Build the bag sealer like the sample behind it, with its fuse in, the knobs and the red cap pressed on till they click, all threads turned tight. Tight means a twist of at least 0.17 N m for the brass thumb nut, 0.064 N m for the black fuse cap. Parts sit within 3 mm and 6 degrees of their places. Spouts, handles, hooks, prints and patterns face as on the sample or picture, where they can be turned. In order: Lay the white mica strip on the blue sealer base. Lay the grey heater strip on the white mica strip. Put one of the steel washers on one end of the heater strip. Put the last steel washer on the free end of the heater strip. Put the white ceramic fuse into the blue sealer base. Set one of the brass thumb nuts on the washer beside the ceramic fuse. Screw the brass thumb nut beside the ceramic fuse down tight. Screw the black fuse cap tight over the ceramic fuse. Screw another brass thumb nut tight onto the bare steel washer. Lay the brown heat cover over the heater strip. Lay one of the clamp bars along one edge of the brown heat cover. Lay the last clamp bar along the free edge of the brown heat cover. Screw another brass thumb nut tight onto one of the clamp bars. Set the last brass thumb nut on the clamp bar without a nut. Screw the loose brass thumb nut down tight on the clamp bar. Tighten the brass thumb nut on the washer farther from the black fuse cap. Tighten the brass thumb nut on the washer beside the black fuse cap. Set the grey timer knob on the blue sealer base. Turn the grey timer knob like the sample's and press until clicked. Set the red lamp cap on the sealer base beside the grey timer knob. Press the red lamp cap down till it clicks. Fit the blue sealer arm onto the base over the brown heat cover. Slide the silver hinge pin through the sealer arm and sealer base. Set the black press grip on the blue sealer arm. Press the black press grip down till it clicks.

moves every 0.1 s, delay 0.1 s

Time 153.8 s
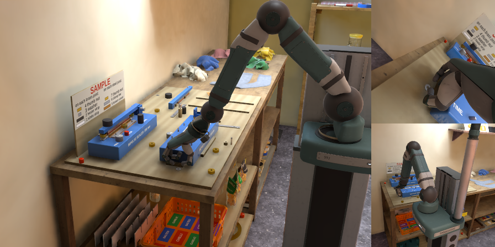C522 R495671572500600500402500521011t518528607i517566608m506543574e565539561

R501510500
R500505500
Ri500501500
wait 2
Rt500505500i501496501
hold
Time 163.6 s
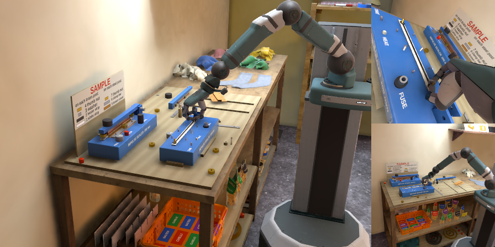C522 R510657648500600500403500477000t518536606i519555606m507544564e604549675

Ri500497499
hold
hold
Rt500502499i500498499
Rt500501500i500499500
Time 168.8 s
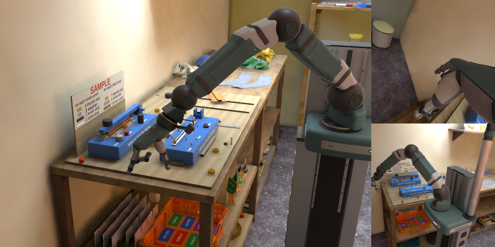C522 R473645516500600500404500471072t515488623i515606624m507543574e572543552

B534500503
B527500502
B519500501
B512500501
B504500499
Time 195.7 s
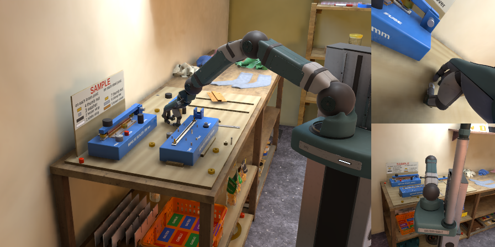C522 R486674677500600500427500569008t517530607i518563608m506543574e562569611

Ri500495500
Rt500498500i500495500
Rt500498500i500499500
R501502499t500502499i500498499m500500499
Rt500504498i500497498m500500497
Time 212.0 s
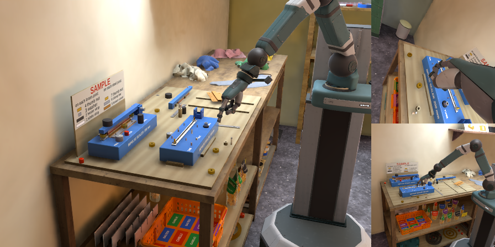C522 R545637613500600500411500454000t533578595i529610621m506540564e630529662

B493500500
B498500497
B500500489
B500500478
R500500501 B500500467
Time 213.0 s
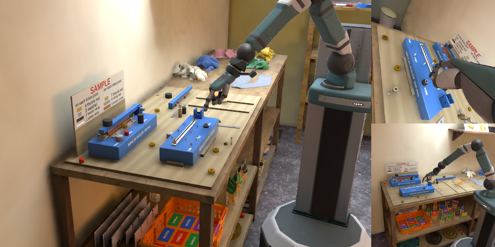C522 R533637641500600500405500470000t533578595i529610621m506540564e626529674

B500500423
R500500501 B500500420
B500500418
B500500418
B500500418
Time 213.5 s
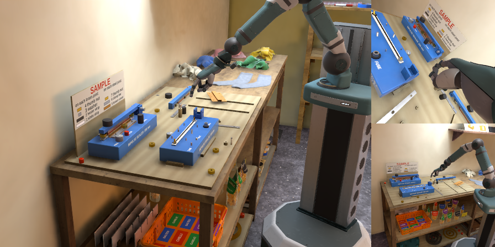C522 R522637683500600500400500498000t533578595i529610621m506540564e620529689

B500500421
B500500425
B500500430
B500500437
R500500500 B500500444
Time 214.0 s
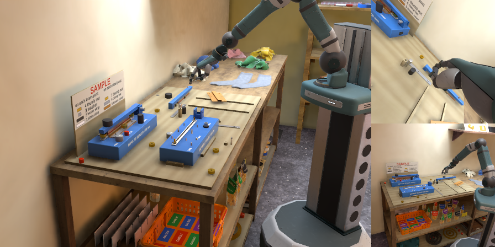C522 R524637727500600500404500526000t533578595i529610621m506540564e619529705

B500500452
B500500461
R500500499 B500500471
B500500482
B500500492
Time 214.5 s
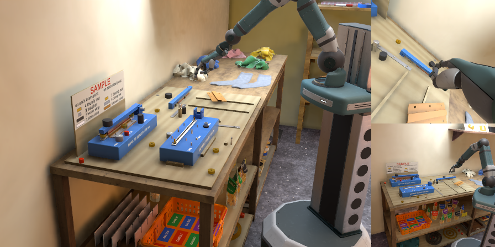C522 R530637751500600500409500542000t533578595i529610621m506540564e621529714

R500499499
hold
R500500500
hold
hold
hold
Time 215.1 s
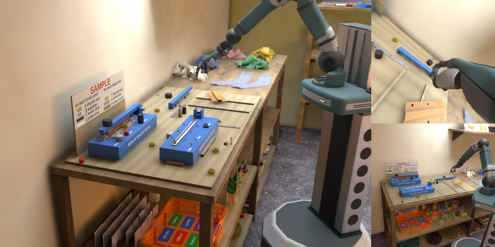C522 R531637753500600500410500543000t533578595i529610621m506540564e621529715

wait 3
B504500500
B515500500
B525500500
B527500500
B517500500
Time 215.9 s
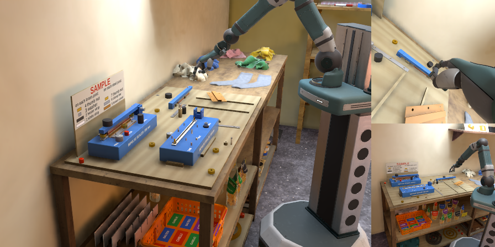C522 R526637751500600500410500543000t533578595i529610621m506540564e616529713

hold
hold
hold
hold
hold
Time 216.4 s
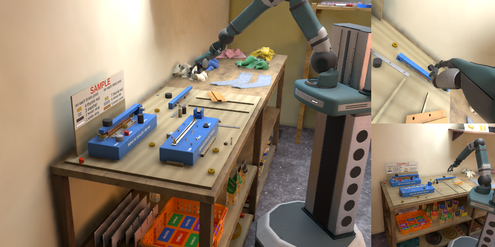C522 R522637750500600500410500543000t533578595i529610621m506540564e612529712

hold
R490507508
R478514516500501500500
R469521523
R465523526500502500500
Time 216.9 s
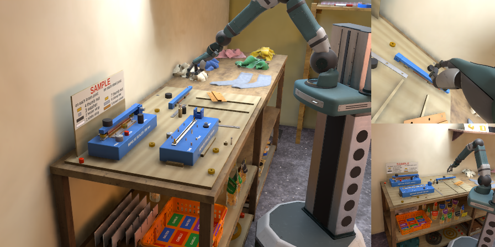C522 R517640753500600500410500544000t533578595i529610621m506540564e607532714

R463524528
R463525529
R463525529501501501500
R462525528500502501500
R463525528
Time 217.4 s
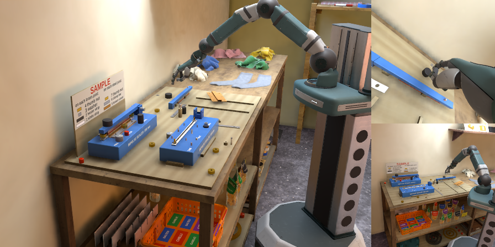C522 R498653768501600500411501546000t533578595i529610621m506540564e591551724

R464524527
R470520524501501501500
R477515518
R487508510
hold
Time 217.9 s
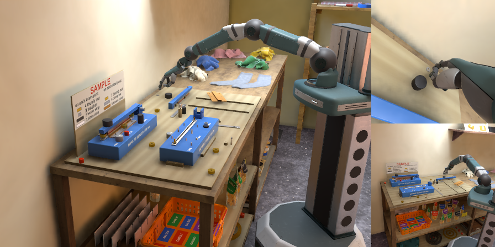C522 R481664780501600500412501547000t533578595i529610621m506540564e580577731

hold
hold
hold
R498509498
R497516496500499500500
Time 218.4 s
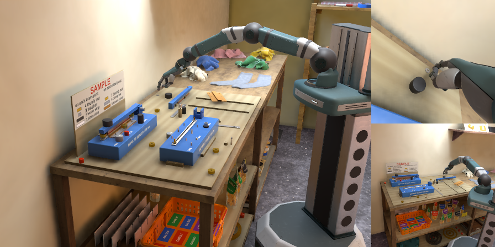C522 R480665781500600500412500547000t533578595i529610621m506540564e579579732

R498516496
R499511497
hold
hold
R500501500i500499501
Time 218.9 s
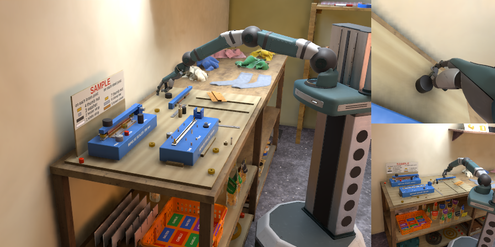C522 R479671780500600500412500547000t533578595i529610621m506540564e578583731

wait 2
Ri499499500
hold
R501501498
R501501495500499500500
R501501492i500499501
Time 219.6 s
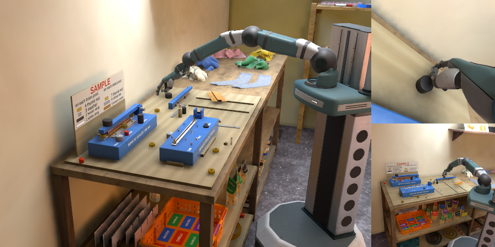C522 R479671779500600500412500547000t533578595i528610621m506540564e578583731

R500501491500499499500
R501500490500498499500i500498501
R501501488
R501501486500498499500
R501501486i501497501
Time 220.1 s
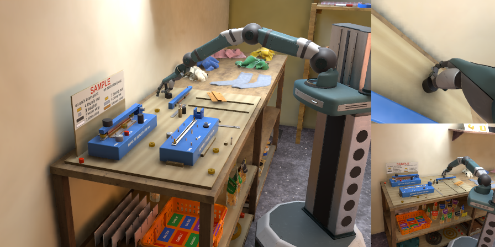C522 R479671774500600500410499544000t533578595i528611621m506540564e578579729

R502501487500499499500
R504501488500499500500
R505501488500499499500
R506501488500499499500
R507501488500499499500
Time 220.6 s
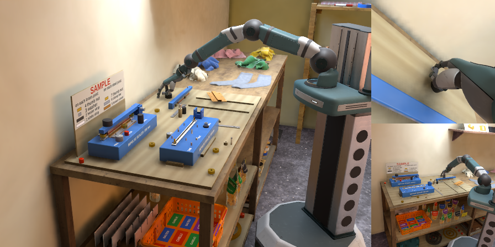C522 R481671768499600500409499542000t533578595i529610621m506540564e578574727

R507501489500499499500
R507501489500499499500i500497501
R506501489500499499500
R505501491500499499500
hold
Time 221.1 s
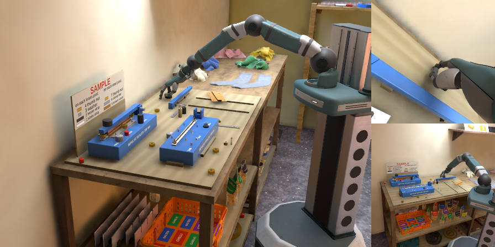C522 R484671762499600500409499540000t533578595i529610621m506540564e580569724

R501501499
hold
hold
R500498500
R500493500
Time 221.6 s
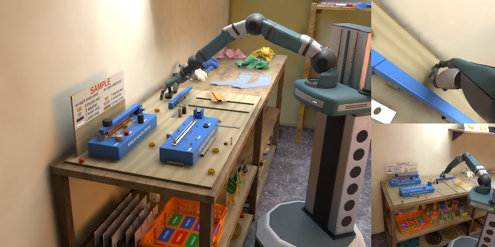C522 R485671761499600500408499540000t533578595i529610621m506540564e580568724

R500485500
R500478500i500501500
R499476500i500502499
R499480500
R500488500
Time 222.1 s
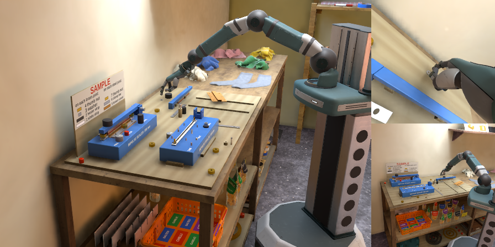C522 R485663761500600500408500540000t533578595i529609622m506540564e582563723

hold
hold
hold
R500492500
R500485500
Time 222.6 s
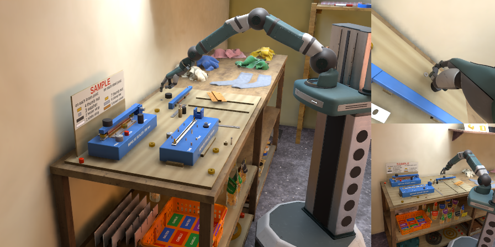C522 R485660761500600500408500540000t533578595i529610621m506540564e583562723

R500482500
R500484500
R500490500
R500497500
hold
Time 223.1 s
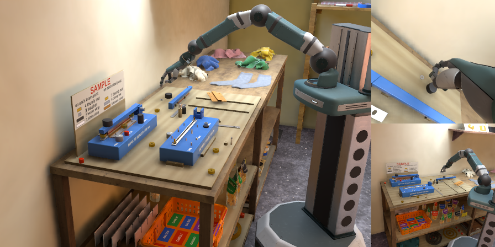C522 R485652761500600500408500540000t533578595i529610621m506540564e585558722

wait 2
Rt499494508i497500501m500500501
Rt496473523i493499502m500501503
Rt490439530i489497502m501501505
Rt487430522i490496502m501502508
Rt486438505m500502507
Rt490463496m500502505
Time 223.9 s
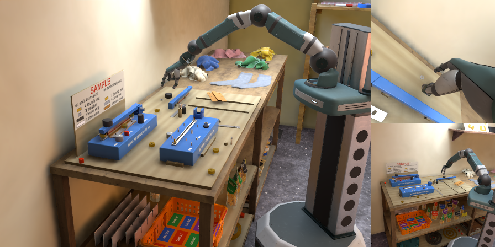C522 R485652761500600500408500540035t525524627i518608623m506541569e585558722

Rt495483496
hold
hold
R496501501t500507501i499493501
R492503503t500511501i499487501
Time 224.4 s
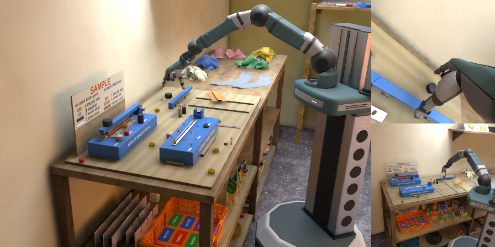C522 R485652761500600500408500540070t515488623i516604624m506543574e585558722

R491504504t500514500i499489500
R491504504t500511496i500493498
R491504503t500511489i500492488
R491505503t500512483i501488482
R491505503t501510486i501490485
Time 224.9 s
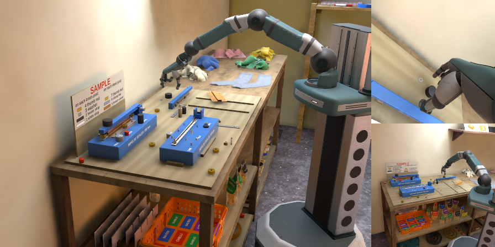C522 R481654763500600500408500540042t515507620i515586623m506543574e582564723

R491504504t501513492i501491493
R492505504t501510498i501490499
R492505503t500505500i500499500
R491506503t500501499i500499499m500500498
R491506503t500499500i501495500m500501500
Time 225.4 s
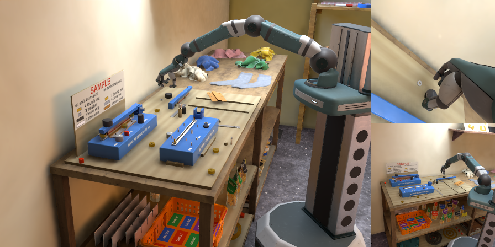C522 R476657765500600500408500540018t517524607i517571608m506543574e579570724

R492507503500500500500t500500499i501495500m500500501
R493507503t500503500i500496500m500500501
R494507503t501504500
R494508502t501500500
R495509502t500501500i501496499m500500498
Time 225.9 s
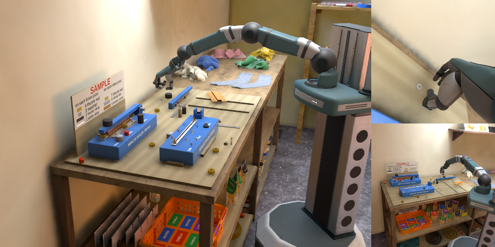C522 R472660766500600500408500540014t517526606i517567608m506544574e576578725

R497510501t499499500i500499500m499500500
R499511501t500503499i501497499m500500499
R499509501t500502500i499501500m500500501
R499506500
hold
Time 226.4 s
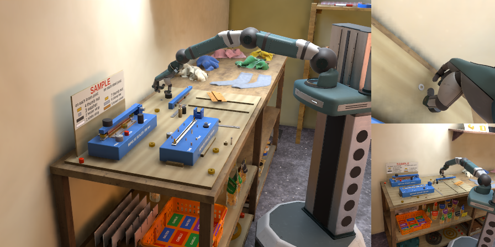C522 R470666767500600500408500540011t517527606i518564607m506543573e575584726

Ri500501500
hold
hold
R499507495500499500500
R498513491
R498516493500499500500
